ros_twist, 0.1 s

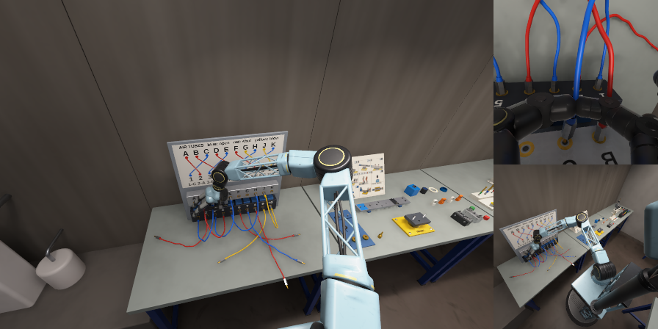R 760 267 195, 10 26 -96, -11 96 25, 0, tips 0 -11 157, 30 95 176, 0 7 159, -30 95 176. Base. Head -9 36. Camera 27 190 1003, 80 -12 -58, -15 -99 0

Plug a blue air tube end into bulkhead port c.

twist: {linear: {x: 0.025, y: 0.001, z: -0.008}, angular: {x: 0.00, y: 0.00, z: 0.00}}
gripper: {position: 0.000}
thumb: {thumb_x: 0.000, thumb_y: 0.000, thumb_z: 0.000}
index: {index_x: 0.000, index_y: 0.000, index_z: 0.000}
middle: {middle_x: 0.000, middle_y: 0.000, middle_z: 0.000}
ring: {ring_x: 0.000, ring_y: 0.000, ring_z: 0.000}
cmd_vel: {linear: {x: 0.000, y: 0.000}, angular: {z: 0.00}}
head: {pan: 0.00, tilt: 0.00}
